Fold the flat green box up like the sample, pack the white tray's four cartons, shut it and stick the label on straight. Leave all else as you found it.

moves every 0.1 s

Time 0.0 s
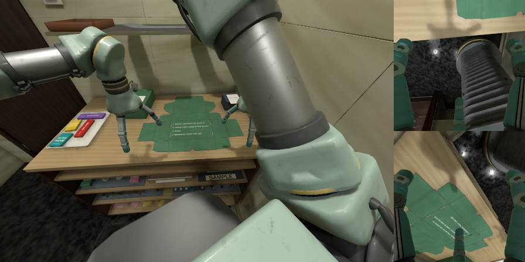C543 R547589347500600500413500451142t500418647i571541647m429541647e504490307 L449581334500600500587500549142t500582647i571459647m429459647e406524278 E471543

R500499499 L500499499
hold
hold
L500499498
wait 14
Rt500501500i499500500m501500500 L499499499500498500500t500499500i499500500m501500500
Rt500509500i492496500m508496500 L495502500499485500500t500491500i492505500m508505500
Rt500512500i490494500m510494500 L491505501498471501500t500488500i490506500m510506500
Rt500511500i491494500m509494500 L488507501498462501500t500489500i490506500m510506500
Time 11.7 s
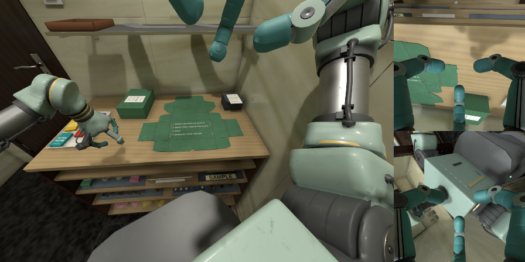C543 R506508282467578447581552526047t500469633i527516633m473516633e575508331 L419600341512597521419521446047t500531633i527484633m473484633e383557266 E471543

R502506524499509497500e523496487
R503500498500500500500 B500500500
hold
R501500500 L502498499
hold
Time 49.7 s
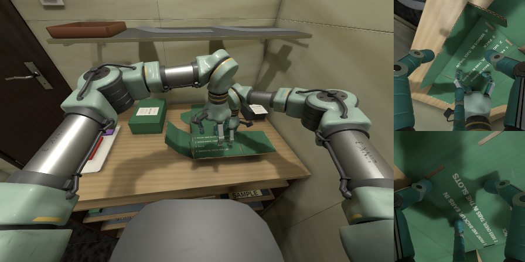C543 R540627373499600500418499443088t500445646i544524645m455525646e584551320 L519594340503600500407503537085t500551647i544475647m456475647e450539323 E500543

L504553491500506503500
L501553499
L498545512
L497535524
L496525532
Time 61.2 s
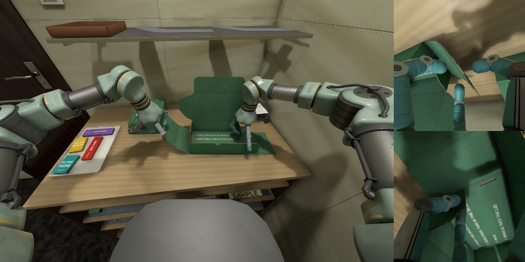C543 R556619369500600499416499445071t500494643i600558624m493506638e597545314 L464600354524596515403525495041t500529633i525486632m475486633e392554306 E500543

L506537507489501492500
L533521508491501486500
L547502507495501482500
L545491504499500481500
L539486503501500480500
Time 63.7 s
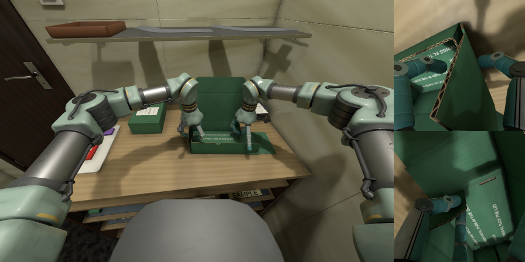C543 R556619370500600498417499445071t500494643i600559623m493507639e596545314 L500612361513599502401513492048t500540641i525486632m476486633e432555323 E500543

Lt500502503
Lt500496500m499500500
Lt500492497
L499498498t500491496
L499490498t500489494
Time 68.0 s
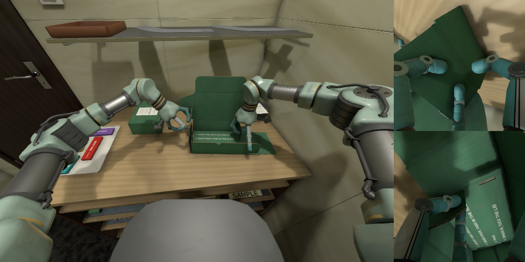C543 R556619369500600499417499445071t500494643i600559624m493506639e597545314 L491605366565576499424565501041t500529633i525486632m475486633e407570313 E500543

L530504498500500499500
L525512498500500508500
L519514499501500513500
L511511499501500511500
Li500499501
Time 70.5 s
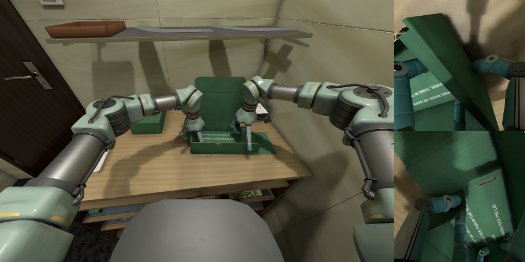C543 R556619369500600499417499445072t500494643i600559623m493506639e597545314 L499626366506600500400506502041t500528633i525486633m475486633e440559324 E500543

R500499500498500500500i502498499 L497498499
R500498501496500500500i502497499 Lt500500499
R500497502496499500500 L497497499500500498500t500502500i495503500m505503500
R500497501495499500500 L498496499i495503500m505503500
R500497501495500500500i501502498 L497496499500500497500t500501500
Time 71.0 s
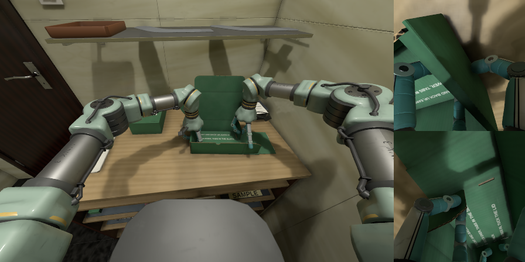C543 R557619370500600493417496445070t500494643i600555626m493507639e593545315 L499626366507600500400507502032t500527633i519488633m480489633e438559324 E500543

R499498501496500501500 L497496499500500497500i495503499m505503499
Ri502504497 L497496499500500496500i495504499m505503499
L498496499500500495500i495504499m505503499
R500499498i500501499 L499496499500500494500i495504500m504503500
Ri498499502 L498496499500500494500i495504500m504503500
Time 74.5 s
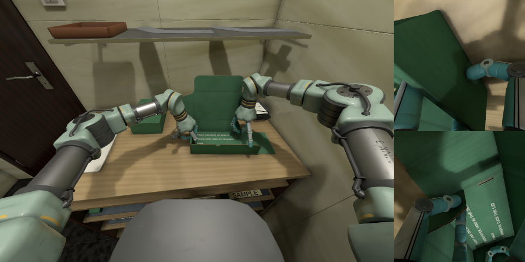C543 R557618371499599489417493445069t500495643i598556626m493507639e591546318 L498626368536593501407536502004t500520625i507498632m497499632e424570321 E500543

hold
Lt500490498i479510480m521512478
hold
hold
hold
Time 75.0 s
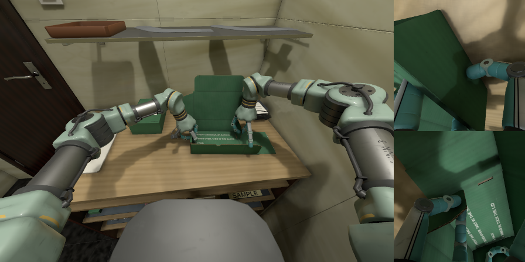C543 R557618370499599489417493445069t500495643i598556626m493507639e591545316 L498626367536593500407536502004t500520626i507498632m497499633e424569320 E500543

L501501496 B499503500
B496513498
B491526496
L495501496500501497500 B486540494
Lt500490497 B483550493
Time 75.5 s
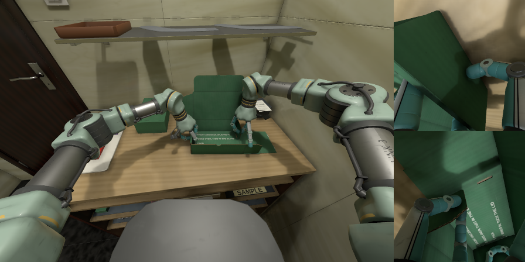C543 R555618370498599489417492445069t500495643i598556626m493507638e589545315 L497626366536593500407536502004t500520627i507497632m497498633e420569319 E500543

B482555492
B482554491
Li480511480 B484550492
Lt500488494 B487541493
L502501500500500499500t500487493i480510481m520511479 B491528496
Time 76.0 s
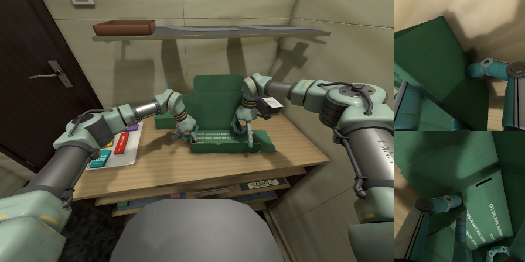C543 R558618371499599489417493445069t500495643i598556626m494507639e594545317 L499626366537593500407537502005t500521629i507498632m497499633e426569321 E500543

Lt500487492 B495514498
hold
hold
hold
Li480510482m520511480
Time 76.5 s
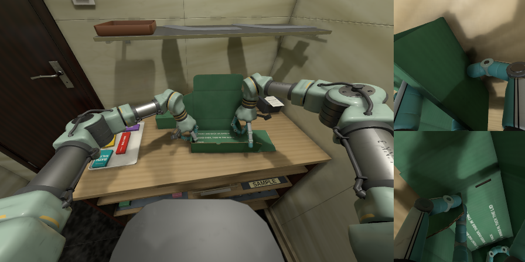C543 R557619370499599489417493445069t500495643i598557626m494507639e591546316 L498626366536593500407536502005t500521629i507498632m497499633e423569320 E500543

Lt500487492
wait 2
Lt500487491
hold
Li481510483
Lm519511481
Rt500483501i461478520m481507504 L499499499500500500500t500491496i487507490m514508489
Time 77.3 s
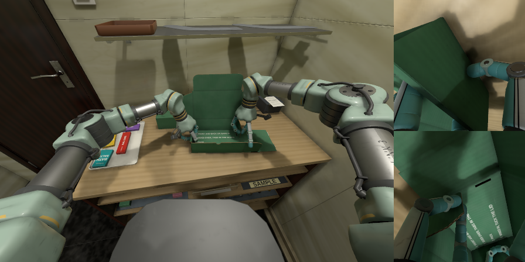C543 R557618370499599489417493445069t500495643i598556626m494507639e592545316 L498626366537593500407537502004t500521629i507498632m497499633e423569320 E500543

Rt500452500i426457512m460518505 L500500499500499500500t500498499i496502498m504502498
R500498498t500450498i423456507m456521504 L500500499499498501500t500500501i501500500m499500500
R499498497t500474499i439466492m478512502 L502500498499499503500t500500502i502499499m499498499
R499496493t500499500i466482488m498502500 L501498499500500507500t500501506i503499500m498497499
R500489485t500509502i483492493m508497500 L501497499501501511500t500503508i506497499m496496499
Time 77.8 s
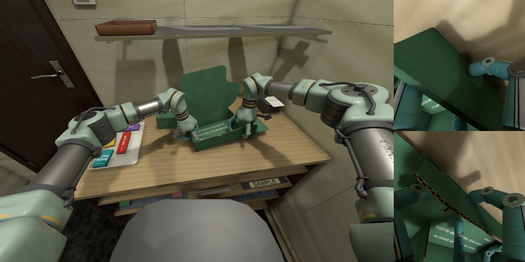C543 R557618369499599489417493445063t500451643i518509637m457524644e593545315 L498626366531595499405531499010t500524632i509496633m495498633e426567321 E500543

R502480479501503501500t500508502i494498498 L501497498501501514500t500516514i520489499m484490499
R505473477503508504500t500504500i514509507 L501499498500501516500t500521512i524486498m479487499
R507470480505514507500t500501500i522512510 L501501498500500517500t500520508i523486498m482489500
R510470484507517508500i522512509 L501503499500500517500t500507502i508495500
R509475489506516508500i515508504 L501506499501500516500i499500501
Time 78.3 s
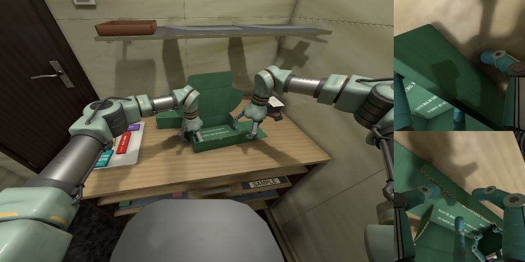C543 R559607361491599496410490457062t500458644i529517643m463522644e607540307 L498627366506600499400506500059t500546647i533482631m474485633e439560324 E500543

R505484494504510505500 L502509499501500514500t500499499i495502502
R501493497 L503512499500500511500t500496497i496502501
R498498499500501500500 L503517499t500497496
L502519499t500497496
R499500500 L501517499t500494497
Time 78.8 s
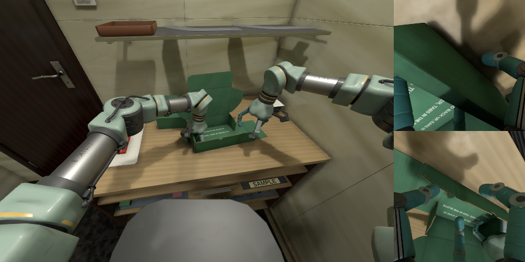C543 R560603360486599501407487465068t500458644i536521644m463521644e611539304 L499630367489599500401489499056t500546641i528484632m473485632e451559325 E500543

Lt500490497
Lt500488497
Lt500488498
Lt500490499i499498502m499498502
Lt500493500i499497503m498497503
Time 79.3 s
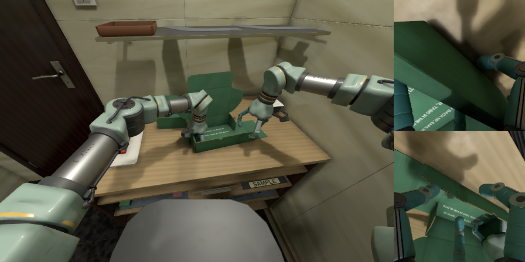C543 R561603360486599500407487465068t500458644i536521644m463521644e611540304 L499631368490599500401490499049t500537637i528486630m474486630e451559325 E500543

Lt500494501i499497504
R499498500 Lt500496501m498496504
Lt500499502i498496505
Lt500499501m497495505
R499499500 Lt500503502i498495505
Lt500502501m497494505
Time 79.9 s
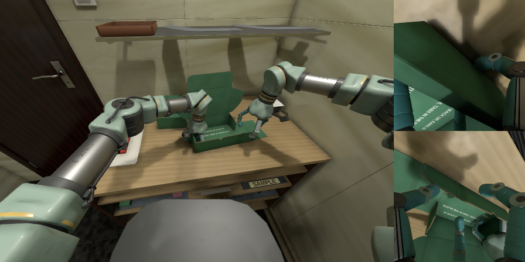C543 R560603361486599501407487465068t500458644i536521644m463521644e611540304 L500631368491600500400491500047t500534638i527486631m473486631e451559325 E500543

Lt500505502
Lt500504501i500494505m496493505
L498514497t500507502m496492505 B500499500
L496514496t500505501m496491505 B502498500
L494513494t500508502i504495506 B503496500
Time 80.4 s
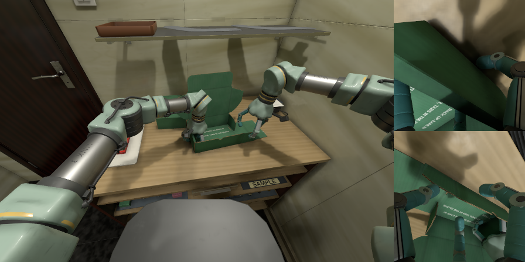C543 R560603361486599501407487465068t500458644i536521644m463522644e611540305 L499631368491600500400491499047t500537638i524484631m474487632e450560325 E500543

L492514493t500505501m495490505 B505493500
L490514491t500507502i505495506m495489505 B506491500
L488514490i506495506 B507490501
L487514490t500502500i507494506m494489505 B507489501
L485514489t500503500i507494506 B508488500
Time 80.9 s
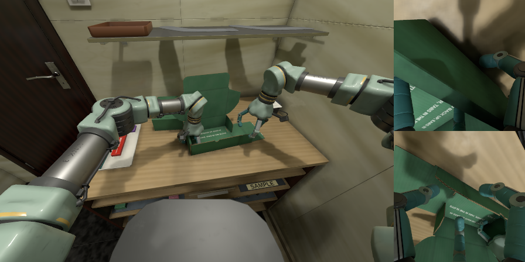C543 R560603361486599501407487465068t500458644i536521644m463521644e610540304 L495631364492600500400492499051t500541638i525485632m474484632e443559325 E500543

L485514488t500504501i508494506m493490505 B508487500
L485514487t500501500i508493506 B509487500
L486514487t500501502m492491506 B509488500
L486514488t500498500i509492506 B508489500
L487514489t500498501m491492506 B506489500
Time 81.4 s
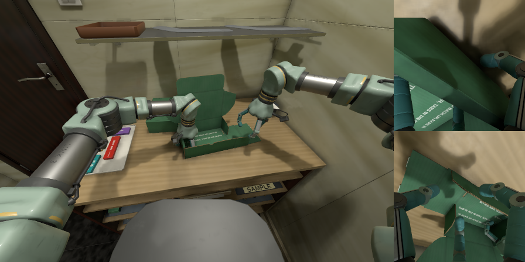C543 R560603360486599500407487465068t500458644i536521644m463521644e611539304 L489631360492600500400492499053t500543638i526486632m474482632e434559324 E500543

L488514490t500497500i510491506 B506491500
L491514491t500496500m490494506 B505493500
L493514492t500497501i510491507 B504495500
Lt500497501i511491507m490495507 B502496500
Lm489495507
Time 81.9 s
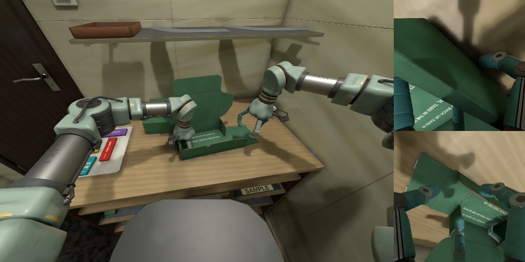C543 R560603360486599500407487465068t500458644i536521644m463521644e611539304 L485631358492600500400492499051t500540638i526485632m474482632e430558323 E500543

L499514496
Lt500496500i512491507m488496507
Lt500498500
Lt500497499i512491506m488496506
Lt500500501m488496506
Lt500499500m488496506
L498515497499500502500t500503503i512491507
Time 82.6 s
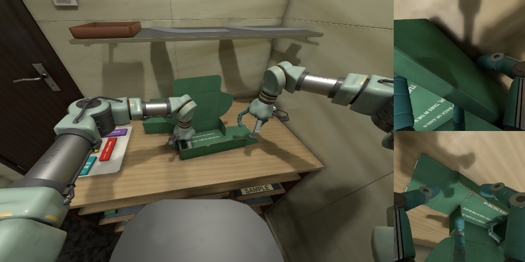C543 R560603360486599501407487465068t500458644i536521644m463521644e611539304 L485631358492600501400492500051t500537639i528484632m473483632e430558323 E500543

Lt500501501m488496506
hold
Lt500500499m488496506
Rt500502498i498499498m502499498 L499500500500500500500t500502500
R498499498498501505500t500506494i491495489m509494489 Lt500501500
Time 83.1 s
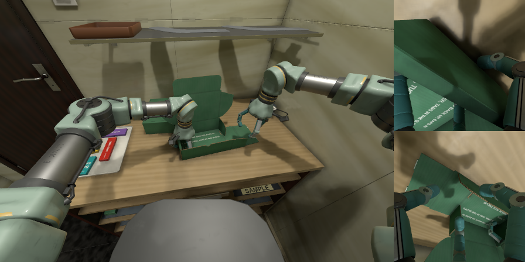C543 R560603361486599501407487465068t500458644i536521644m463521644e611540304 L485630358492600500400492500051t500537639i528484632m473484633e430558323 E500543

R496500495495501511500t500510490i496498494m505497494 Lt500500501m489497505
R495500492494502516500t500505494i497498494m504498494 Lt500497498i507495503m494498502
R494500491493502517500t500502497i498499496m503499496 Lt500496497i505496502m495499501
R494501491493502518500 Lt500495495i504497502m497499501
R494501491492502518500t500500499 Lt500495497i496502501m505502500
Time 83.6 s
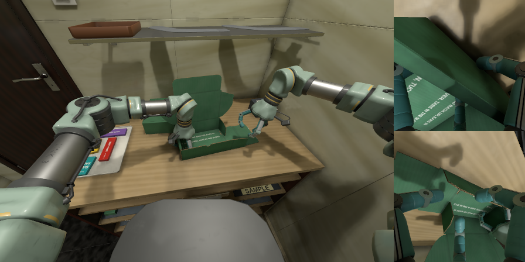C543 R558603357464593492412463470050t500466636i528516634m472516634e615546301 L485629357492600501400492500059t500536637i533480636m466482636e430557323 E500543

R494502491493502518500t500501498 Lt500487495i484510495m518509495
R494503491493502518500t500502497 Lt500481491i475515487m527514487
R494506490493502518500t500502500i497498498m503498498 Lt500479489i475516485m526514485
R494509488493502518500t500499502i500500499m499500500 Lt500508503i506497501m494496501
R493518485494501518500t500501499m499500500 Lt500513504i517491507m484491506
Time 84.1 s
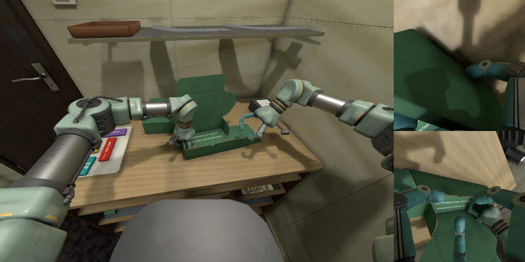C543 R554606352438577483426436479046t500468635i526515632m474515632e620556297 L485631357492600500400492500013t500520629i511493625m490495625e430558322 E500543

R493529483494501518500i501501501 Lt500516504i522489508
R495528490495500516500 Lt500505501i511494503
R499517501497500512500 L499499499t500501500
R500505514 Lt500498500
R498499522 Lt500498499
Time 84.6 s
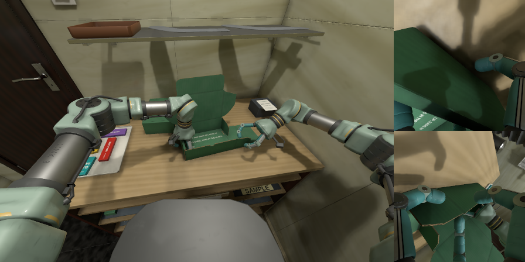C543 R553615351423560479442420484047t500469633i527516633m472516633e620567296 L485630357492600500400492500048t500533633i528484632m473485632e429558322 E500543

R492497525501500496500
R487495525502500492500
R481493522503500488500
R475493518504500485500
R470493512505500484500 Li501500502m500499500
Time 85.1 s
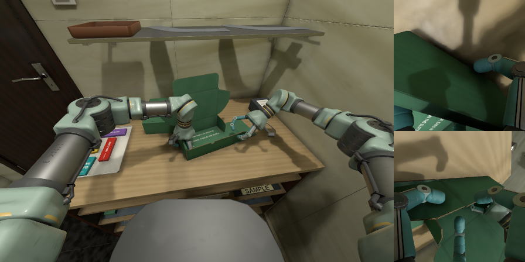C543 R547614362431570480433428482047t500468633i527516633m472516633e609563306 L485630357492600500400492500048t500532633i528484632m473485632e430558322 E500543

R467493506505500485500
R467495501504500488500
R467497496502500492500
R469499491501498497500
R471499486499494503500
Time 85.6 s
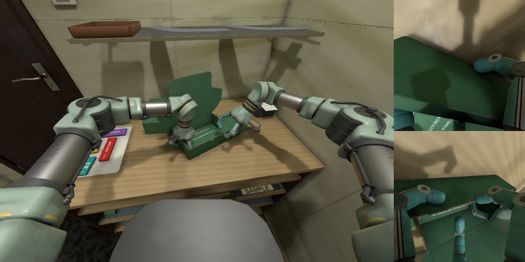C543 R532613363444581484422442478047t500468633i527516633m472516633e601558312 L485630357492600500400492500047t500532633i527484633m473484632e430558322 E500543

R476499483498491507500
R481498481497489509500
R485498481497490509500
R489498483497493507500 Lt500499499
R492499484498496505500
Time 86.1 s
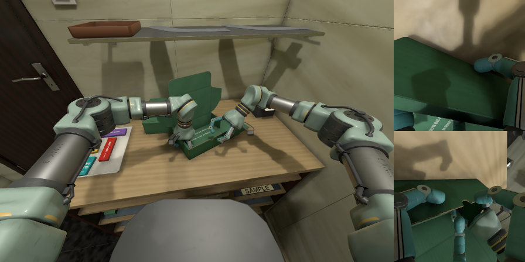C543 R524612355438573472433432470047t500468633i527516633m472516633e599562312 L485630357492600500400492500047t500532633i527484633m473484632e430558322 E500543

R495499486498498503500 Li503499501
R497499489499499502500
hold
R503497508501504497500
R508494524503508493500 Lt500499500
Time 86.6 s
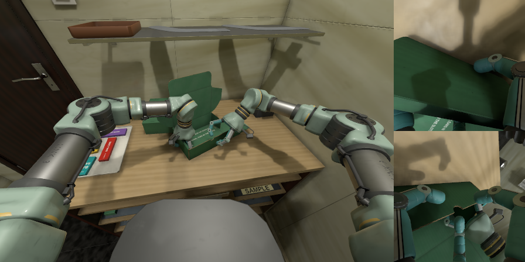C543 R523612352437572471435430471047t500468633i527516633m472516633e601563312 L485630357492600500400492500047t500532632i527484632m473484632e430558322 E500543

R516486530505510488500 Li503499502
R522477526506510485500
R531474522506508483500
R538477522506507483500
R544488523505504484500
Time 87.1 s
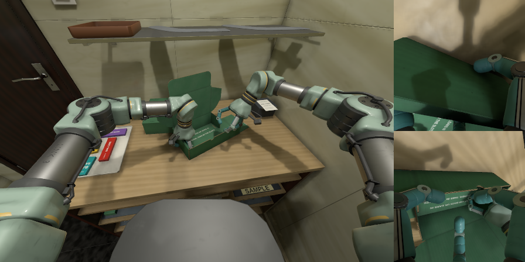C543 R535604365452586486417450476047t500468633i527516633m472516633e600550312 L485630357492600500400492500047t500532633i527484633m473484632e430558322 E500543

R549497524504502486500 Lt500499500
R551504524503500487500
R552507523504500487500 Lt500499501i504500502
R548513521504500487500
R543521518503500488500 Lt500500501
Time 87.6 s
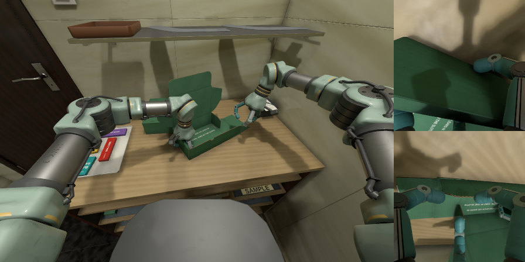C543 R559606377471595492408470475047t500468633i527516633m472516633e597545313 L485630357492600500400492500047t500531633i527484633m473484632e430558322 E500543

R534529513502500490500
R524534508502500493500
R515534504502500495500
R510530501502500496500
R506519500 Li503500501
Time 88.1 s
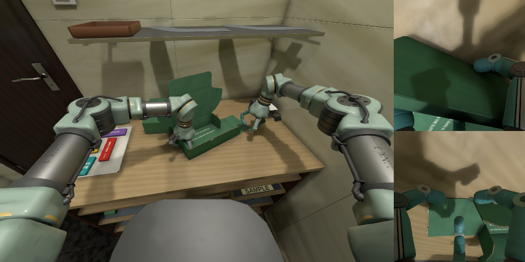C543 R571622382482598495405481474047t500468633i527516633m472516633e594553315 L485630357492600500400492500047t500532634i528484633m473484632e430558322 E500543

R503508499
hold
hold
R498498498500500499500
hold
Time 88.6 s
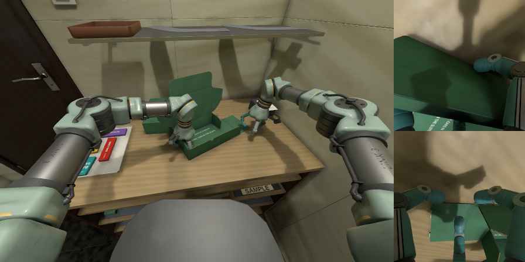C543 R572624382483598495405483474047t500468633i527516633m472516633e594554315 L485630357492600500400492500047t500532634i528484633m473484632e430558322 E500543

R499495498
R499483498 L499500499500501500500
R499471498 L499500499500502500500
R499464498 L500500498500504500500t500499501
R498465495500500502500 L500500498500506500500
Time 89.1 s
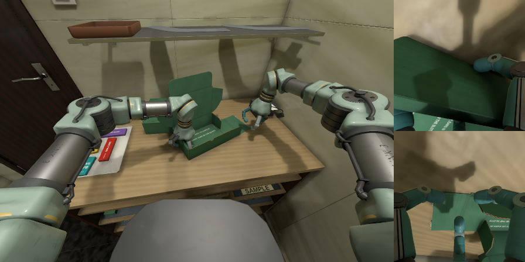C543 R572616382484599495405483474047t500468633i527516633m472516633e594549315 L485630357492600500400492502048t500532634i528484632m473484632e430557322 E500543

R495470488499500505500 L500500498501509500500i502500502
R491478481498500508500 L500500498501510500500
R490486476497500510500 L501500498500511500500
R489492473496501512500 L501500498500511500500t500499500
R489494473496501512500 L501500498500511500500
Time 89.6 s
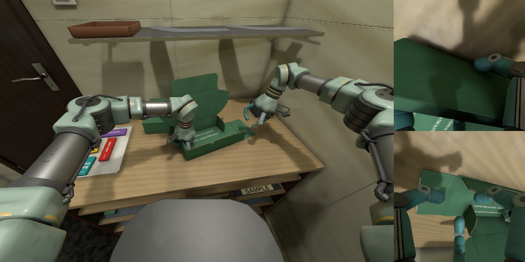C543 R568606373469595492408468476047t500468633i527516633m472516633e603545310 L486630356492600502402492519047t500532635i527484633m473484632e430557322 E500543

R489495473497500512500 L500500498501510500500
R488495474497500512500 L499500498500509500500t500499499
R488495474497501512500 L499500498500508500500
R488495474497501512500e518508486 L499501499500506500500
R489496474497500512500e517509486 L500501499i503501501
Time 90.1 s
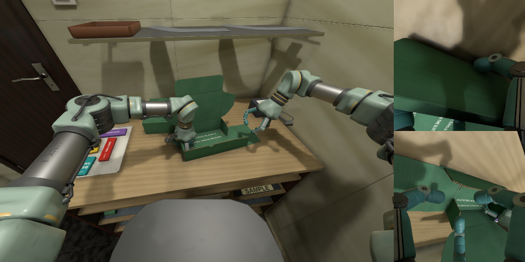C543 R563605362453588488415452478047t500468633i527516633m472516633e615548302 L486630356492600502405492529047t500532635i527484633m473484632e430556322 E500543

R489496474497500512500e515510488 L500504499501502500500
R489495474496500512500 L499508499
R489495474496501512500 L499510499t500499500
R489496477497501511500 L498512499t500498500i503500502
R493498486498500507500 Li503499503
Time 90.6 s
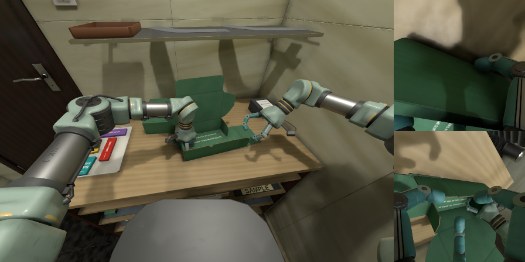C543 R557603350436576484427434482047t500468633i527516633m472516633e623553295 L487631357493600503405492530048t500533635i528485630m473485631e430557323 E500543

Lm500499502
R498499499 Lt500497500m500499503
Li503498505
Lm499499504
R499502500500500501500 L498511499i502498506
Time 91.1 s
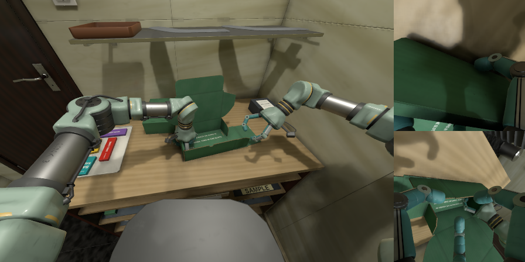C543 R557603349435575484428433482047t500468633i527516633m472516633e623554295 L487631357493600503405492530048t500533635i528485631m473485631e430557323 E500543

R498513499499499505500 L498512499m499498504
R496523497498498509500 L498514499t500497499i502497506m499498504
R495530496497497511500 L498515499m499498504
R495527499497498511500 L498516499i502497506
R498519505497499510500 Li502496507m498498505
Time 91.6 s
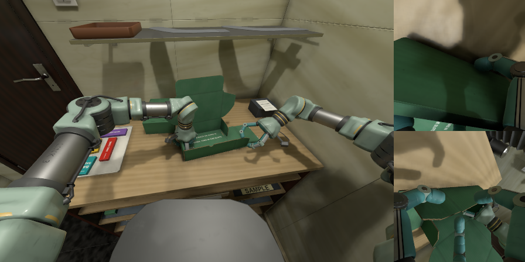C543 R555612348427565479437424482047t500468633i527516633m472516633e622563296 L487631357493600503405493530047t500533635i528485631m473485631e430557324 E500543

R500509513498499508500 Lt500496499m498497505
R500502521
R496499526500500499500 Li503495507m498497505
R490497526501500494500
R484495524503500490500 Li503494508m498496506
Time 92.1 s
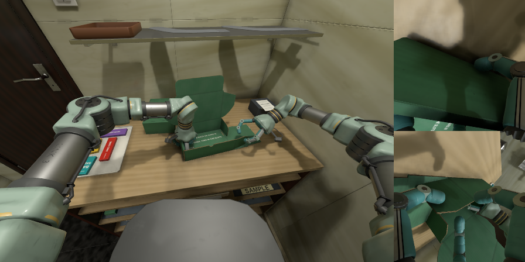C543 R554614358425563478440422483047t500468633i527516633m472516633e614565303 L487631357494600503405493530047t500533635i528485631m473485631e429557324 E500543

R478493521504500486500 Lm497496506
R472493517505501484500
R468493511505501484500 Li503493508
R467495505504500487500
R467496500503500490500 Lt500496499m497496506
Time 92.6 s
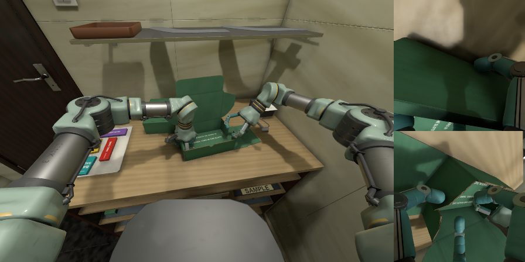C543 R541612364442579483424439478048t500468633i527516633m472516633e605558311 L487631358494600503405493530047t500533635i528485632m473485632e430557324 E500543

R468499495502499494500 Li503493508
R470500489500495500500 Lm496495506
R473501485498492505500 Lt500496499i503492508m496495505
R479500483497490509500
R484499482496490509500 Lt500496498
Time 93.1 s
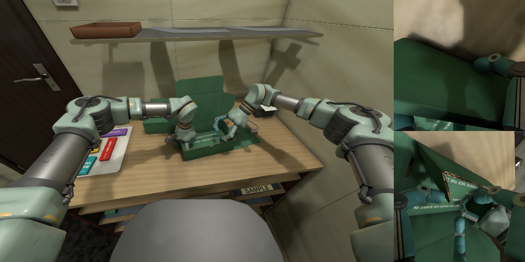C543 R529612358441577476429436471047t500468633i527516633m472516633e601558313 L487631358494600503405493530047t500532635i527485632m473484633e430557324 E500543

R488499483496491508500 Lm496495505
R491500484497494506500 Li504492508
R494500486498497504500t500501500
R496499489499499503500 Lm495495505
R498500493 Li504492508
